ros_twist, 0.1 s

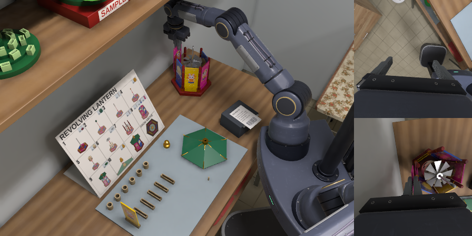R 381 -718 190, -9 -10 -99, -73 68 0, 3. L 373 427 374, 0 0 -100, 0 -100 0, 110. Base. Camera 603 616 1257, -11 -64 -76, -99 15 1

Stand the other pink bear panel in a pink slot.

right_twist: {linear: {x: 0.000, y: 0.000, z: -0.038}, angular: {x: 0.00, y: 0.00, z: 0.00}}
right_gripper: {position: 0.000}
left_twist: {linear: {x: 0.000, y: 0.000, z: 0.000}, angular: {x: 0.00, y: 0.00, z: 0.00}}
left_gripper: {position: 0.110}
cmd_vel: {linear: {x: 0.000, y: 0.000}, angular: {z: 0.00}}
